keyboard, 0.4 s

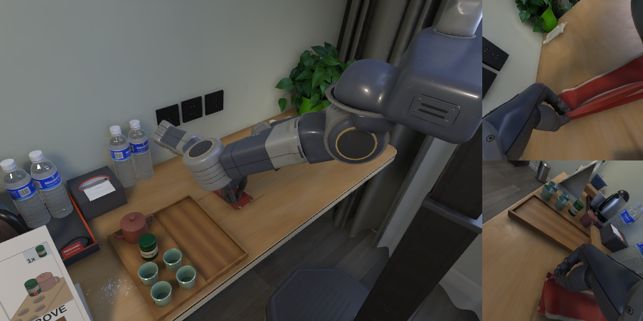R 8 690 688, 0 100 0, -83 0 -55, 0, tips 14 37 126, 25 50 126, 7 53 127, -10 43 56, -22 42 51. L -126 692 833, 0 100 0, -57 0 -82, 0, tips 15 -38 125, 24 -51 126, 7 -51 125, -10 -43 56, -22 -41 51. Base. Camera 1472, 3 61 79, 100 -4 0

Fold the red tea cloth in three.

R> a1 f6 s2 L> a2 f7 s2
